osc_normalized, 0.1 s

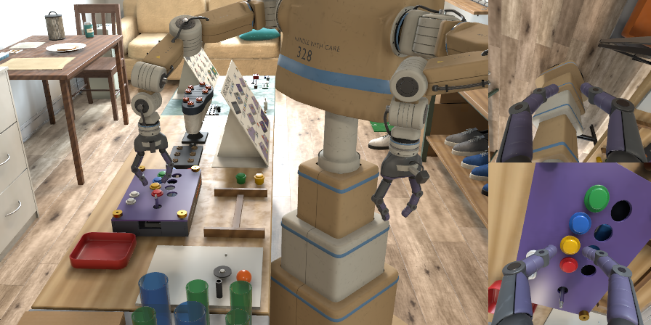R 489 -270 82, 0 -2 -100, -92 38 0, 37, tips 0 -27 146, 0 26 147. L 246 369 162, 0 0 -100, 93 -37 0, 32, tips 0 24 146, 0 -24 147. Base. Camera 1116 912 749, -57 -70 -43, -77 64 -2

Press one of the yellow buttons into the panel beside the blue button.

[0.054, -0.027, 0.006, -0.015, -0.094, 0.001, 0.41, 0.000, 0.000, 0.000, 0.000, 0.000, 0.000, 0.000, 0.000, 0.000, 0.000, 0.000, 0.000, 0.49, 0.000, 0.000, 0.000, 0.000, 0.000, 0.000, 0.000, 0.000, 0.000]
